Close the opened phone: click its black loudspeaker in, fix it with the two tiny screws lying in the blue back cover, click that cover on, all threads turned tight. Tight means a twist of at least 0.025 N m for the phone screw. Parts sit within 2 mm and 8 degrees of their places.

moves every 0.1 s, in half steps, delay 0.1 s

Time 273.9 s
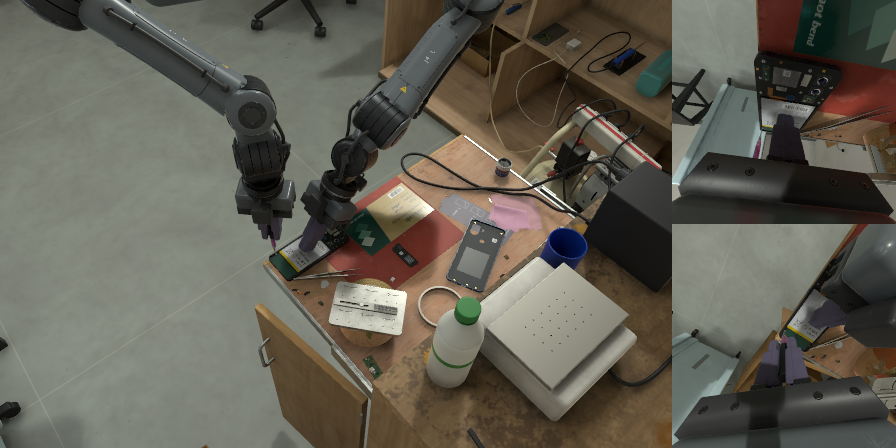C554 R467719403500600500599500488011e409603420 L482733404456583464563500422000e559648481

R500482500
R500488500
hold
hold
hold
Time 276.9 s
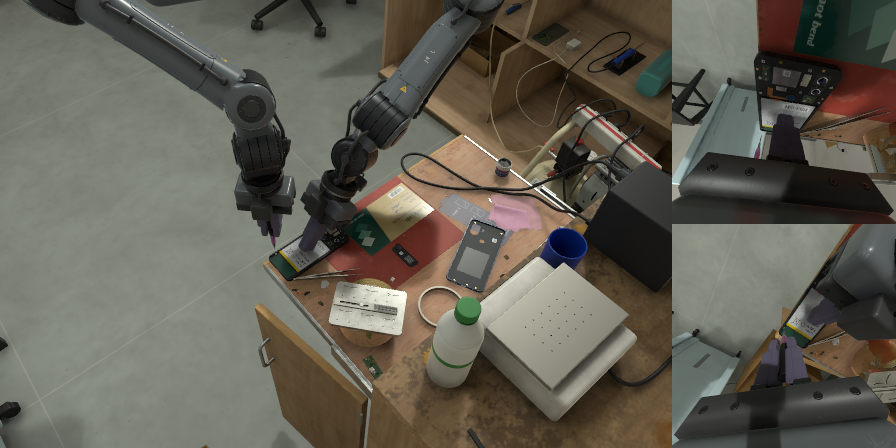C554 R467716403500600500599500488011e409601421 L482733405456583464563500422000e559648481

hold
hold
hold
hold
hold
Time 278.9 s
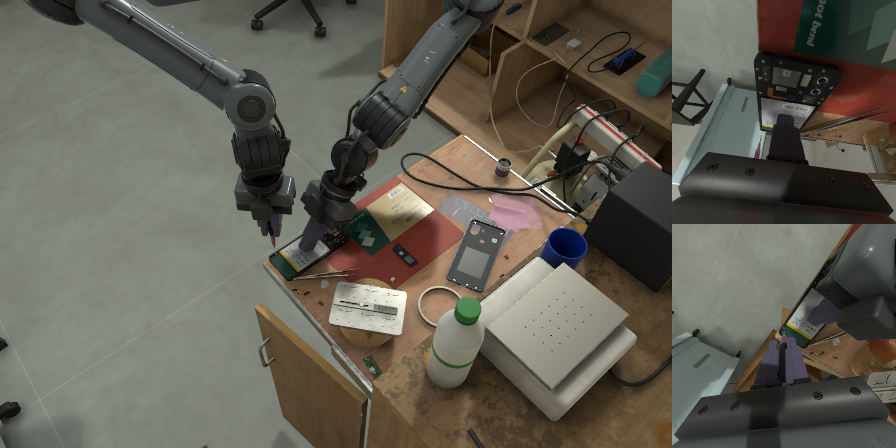C554 R467716403500600500599500488011e409601421 L482733405456583464563500422000e559648481

hold
hold
hold
hold
hold
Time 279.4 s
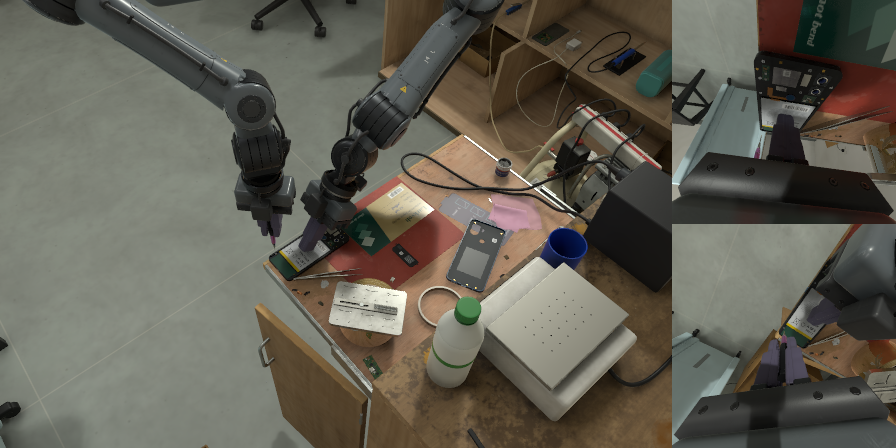C554 R467716403500600500599500488011e409601421 L482733405456583464563500422000e559648481

hold
hold
hold
hold
hold
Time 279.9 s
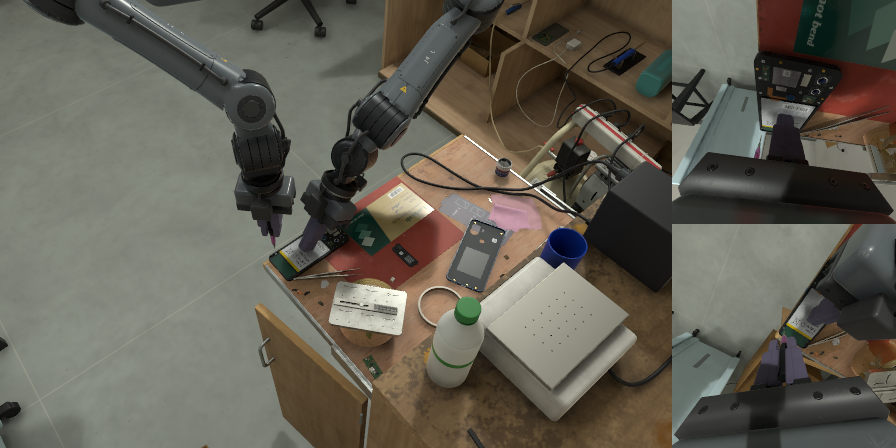C554 R467716403500600500599500488011e409601421 L482733405456583464563500422000e559648481

hold
hold
hold
hold
hold
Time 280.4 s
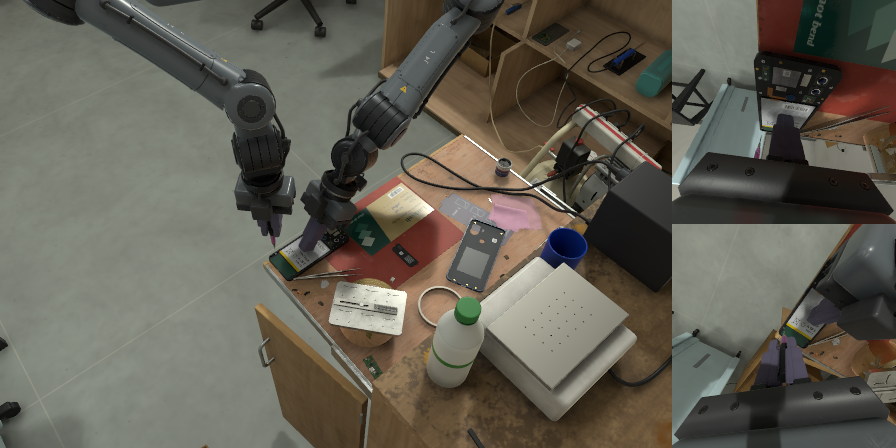C554 R467716403500600500599500488011e409601421 L482733405456583464563500422000e559648481

hold
hold
hold
hold
hold
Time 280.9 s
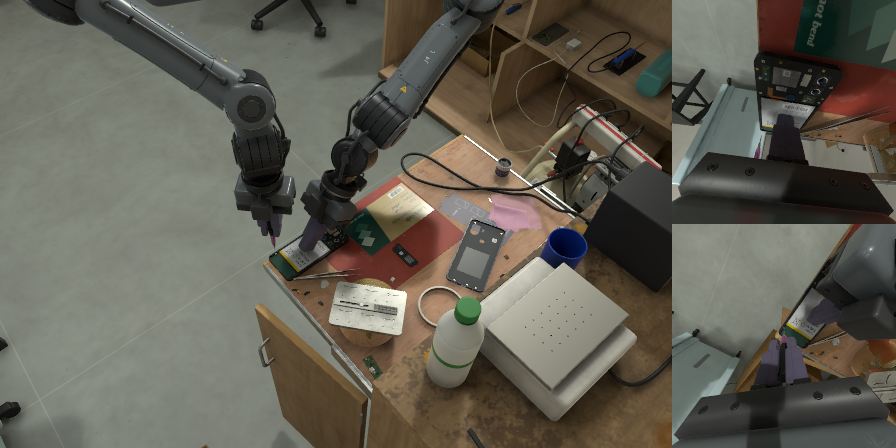C554 R467716403500600500599500488011e409601421 L482733405456583464563500422000e559648481

hold
hold
hold
hold
hold
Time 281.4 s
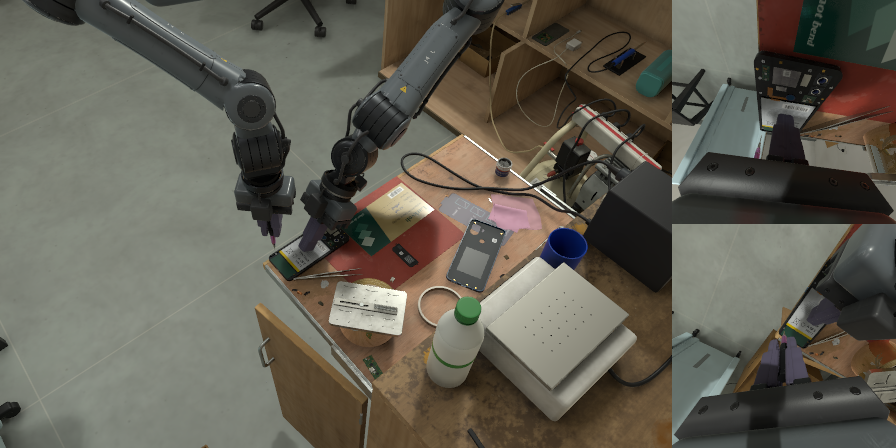C554 R467716403500600500599500488011e409601421 L482733405456583464563500422000e559648481

hold
hold
hold
hold
hold
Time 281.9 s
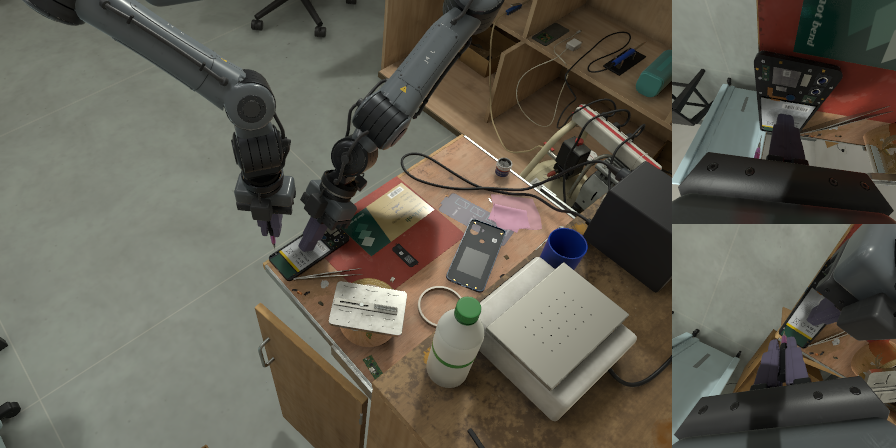C554 R467716403500600500599500488011e409601421 L482733405456583464563500422000e559648481

hold
hold
hold
hold
hold
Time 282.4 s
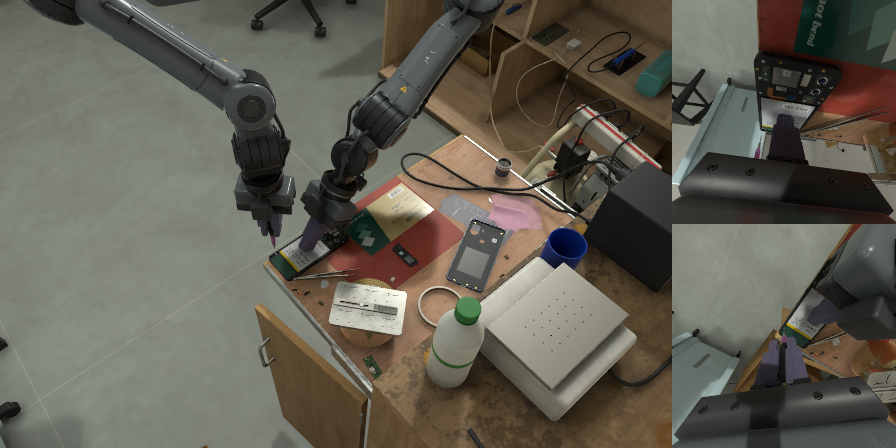C554 R467716403500600500599500488011e409601421 L482733405456583464563500422000e559648481

hold
hold
hold
hold
hold
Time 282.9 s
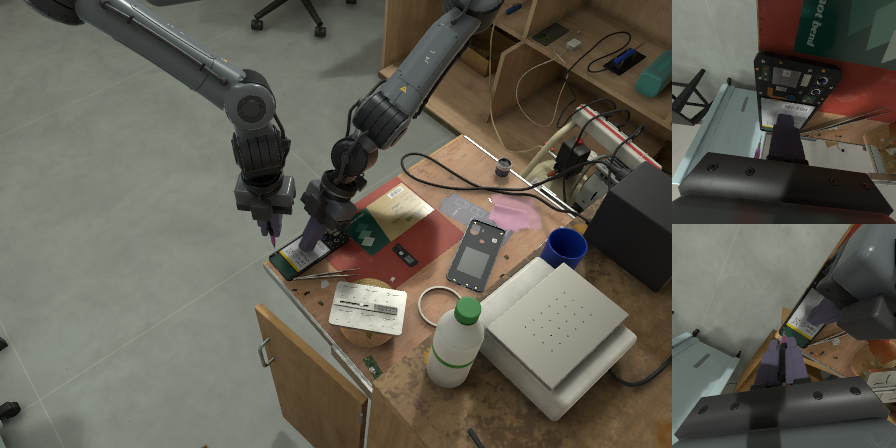C554 R467716403500600500599500488011e409601421 L482733405456583464563500422000e559648481

hold
hold
hold
hold
hold
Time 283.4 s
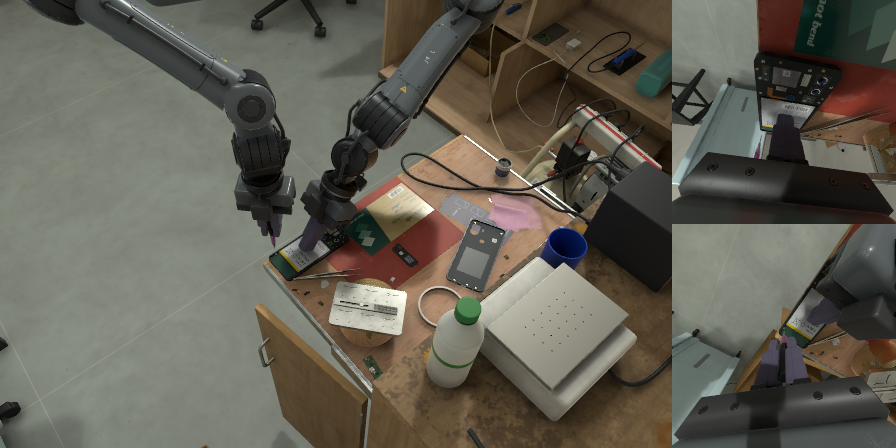C554 R467716403500600500599500488011e409601421 L482733405456583464563500422000e559648481

hold
hold
L505494503
R500500500500506500500 L514482504
R500500500500534500500 L539466509
